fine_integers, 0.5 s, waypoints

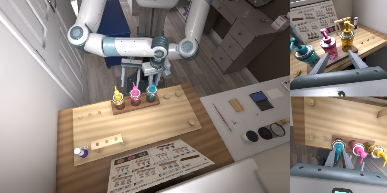R 528 -24 1038, 0 0 -100, 26 -96 0, 24. L 486 -161 955, 84 -9 -53, -11 -99 -1, 82. Base. Camera 961 -114 1656, -49 6 -87, 2 100 5
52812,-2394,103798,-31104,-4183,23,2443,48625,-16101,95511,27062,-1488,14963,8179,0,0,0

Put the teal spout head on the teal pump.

52796,-2400,101873,-31099,-4184,10,36,48577,-16110,95540,27063,-1489,14963,8179,2,-1,0
